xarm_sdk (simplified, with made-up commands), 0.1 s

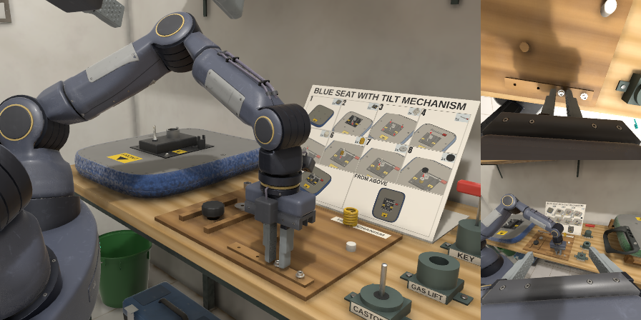R 283 -346 415, 62 67 -41, 75 -66 4, 110. L 474 -103 33, -1 0 -100, 55 -84 -1, 19. Base. Camera 248 -724 391, 24 93 -28, 97 -25 0
right.set_servo_cartesian([283.2, -346.5, 415.0, 173.7, -65.7, 54.1])
right.set_gripper_position(850)
left.set_servo_cartesian([474.1, -102.9, 32.8, -179.7, 0.1, 33.4])
left.set_gripper_position(147)
base.move(0.0, 0.0, 0.0)

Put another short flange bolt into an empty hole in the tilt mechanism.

right.set_servo_cartesian([283.3, -346.7, 414.9, 173.6, -65.7, 54.3])
left.set_servo_cartesian([474.3, -102.4, 32.8, -179.8, 0.1, 33.4])
left.set_gripper_position(0)
